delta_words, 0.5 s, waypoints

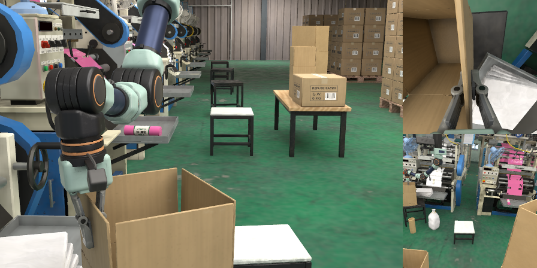R -173 317 729, 6 100 2, -90 6 -43, 3. Base. Camera 1017, 0 20 98, 100 0 0

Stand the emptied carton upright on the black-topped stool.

R tipaway 0 open 16 B500500500
